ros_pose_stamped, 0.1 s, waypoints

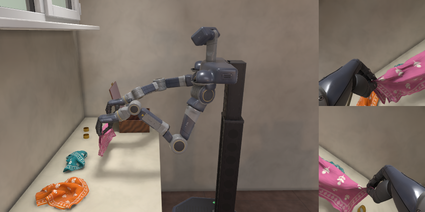R 658 42 1025, 40 6 -91, 90 13 41, 0, tips 15 35 123, 21 47 124, 5 45 124, -12 47 122, -27 49 109. L 619 309 1025, 40 5 -91, -90 -13 -41, 0, tips 15 -34 123, 21 -47 125, 4 -42 123, -12 -47 122, -28 -49 109. Base. Camera 164 1476 1542, 11 -95 -29, -99 -12 0
right_pose: {position: {x: 0.6579, y: 0.0425, z: 1.0254}, orientation: {x: 0.642, y: 0.739, z: 0.157, w: 0.136}}
right_gripper: {position: 0.0000}
right_thumb: {thumb_x: 0.0155, thumb_y: 0.0352, thumb_z: 0.1228}
right_index: {index_x: 0.0213, index_y: 0.0466, index_z: 0.1244}
right_middle: {middle_x: 0.0052, middle_y: 0.0447, middle_z: 0.1243}
right_ring: {ring_x: -0.0121, ring_y: 0.0472, ring_z: 0.1217}
right_little: {little_x: -0.0275, little_y: 0.0488, little_z: 0.1093}
left_pose: {position: {x: 0.6187, y: 0.3093, z: 1.0246}, orientation: {x: -0.738, y: 0.642, z: -0.138, w: 0.157}}
left_gripper: {position: 0.0000}
left_thumb: {thumb_x: 0.0153, thumb_y: -0.0344, thumb_z: 0.1229}
left_index: {index_x: 0.0214, index_y: -0.0471, index_z: 0.1246}
left_middle: {middle_x: 0.0038, middle_y: -0.0420, middle_z: 0.1225}
left_ring: {ring_x: -0.0122, ring_y: -0.0467, ring_z: 0.1218}
left_little: {little_x: -0.0276, little_y: -0.0492, little_z: 0.1092}
base: {forward: 0.0000, left: 0.0000, turn_left: 0.000}

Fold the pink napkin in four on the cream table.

right_pose: {position: {x: 0.6476, y: 0.0412, z: 1.0106}, orientation: {x: 0.642, y: 0.738, z: 0.157, w: 0.136}}
right_thumb: {thumb_x: 0.0196, thumb_y: 0.0686, thumb_z: 0.1055}
right_index: {index_x: 0.0182, index_y: 0.0259, index_z: 0.1135}
right_middle: {middle_x: 0.0049, middle_y: 0.0356, middle_z: 0.1188}
right_ring: {ring_x: -0.0120, ring_y: 0.0474, ring_z: 0.1217}
right_little: {little_x: -0.0271, little_y: 0.0495, little_z: 0.1092}
left_pose: {position: {x: 0.6084, y: 0.3080, z: 1.0107}, orientation: {x: -0.738, y: 0.643, z: -0.135, w: 0.153}}
left_thumb: {thumb_x: 0.0198, thumb_y: -0.0677, thumb_z: 0.1060}
left_index: {index_x: 0.0181, index_y: -0.0257, index_z: 0.1128}
left_middle: {middle_x: 0.0051, middle_y: -0.0363, middle_z: 0.1189}
left_ring: {ring_x: -0.0122, ring_y: -0.0475, ring_z: 0.1217}
left_little: {little_x: -0.0275, little_y: -0.0499, little_z: 0.1092}
base: {forward: 0.0004, left: -0.0005, turn_left: 0.000}
